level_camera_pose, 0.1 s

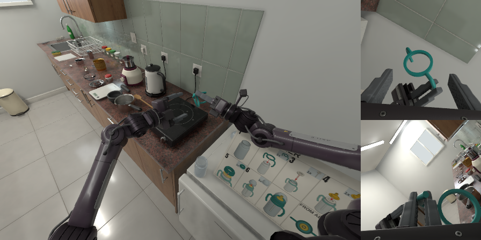R 75 329 504, -80 -20 57, 32 67 67, 9. L 6 373 487, 76 7 65, -21 -91 35, 84. Base. Camera 699, 0 68 73, 100 0 0
R519582376420480557532567567009 L502593372576507565479409535084 B500500500

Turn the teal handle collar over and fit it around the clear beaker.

R518582374421477557529568568000 L504594373577506564475411538084
